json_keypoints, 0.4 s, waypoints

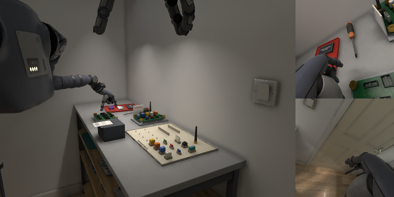R 400 -270 454, 0 0 -100, 100 0 0, 96, tips 15 -12 123, 21 106 124, 4 106 125, -13 107 122, -28 104 102. L 212 749 65, 0 0 -100, -77 -64 0, 69, tips 16 11 124, 15 -104 124, 6 -44 74, -10 -40 66, -22 -39 60. Base. Camera 390 -574 414, 6 97 -21, 100 -6 0
{"right": {"points": [399.9, -269.6, 573.7, 341.8, -269.5, 453.7, 457.8, -269.6, 453.6], "thumb": [15.0, -12.0, 123.1], "index": [21.1, 105.6, 124.2], "middle": [4.0, 106.3, 125.3], "ring": [-12.5, 106.7, 121.6], "little": [-28.1, 104.4, 102.2]}, "left": {"points": [212.5, 748.1, 184.7, 178.0, 720.2, 64.6, 247.0, 777.1, 64.8], "thumb": [15.9, 10.5, 123.6], "index": [15.0, -104.4, 123.9], "middle": [6.4, -43.5, 74.3], "ring": [-9.9, -40.4, 66.0], "little": [-21.6, -38.9, 59.6]}, "base": [0.0, 0.0, 0.000]}

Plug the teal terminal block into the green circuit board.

{"right": {"points": [399.8, -269.8, 573.6, 341.8, -269.7, 453.6, 457.8, -269.8, 453.6]}, "left": {"points": [214.4, 745.3, 190.5, 184.4, 721.1, 70.4, 244.3, 770.5, 70.6], "thumb": [15.0, -0.6, 124.9], "index": [14.8, -92.7, 125.5], "middle": [6.4, -43.6, 73.6], "ring": [-10.1, -40.5, 65.9], "little": [-21.5, -39.3, 59.5]}}
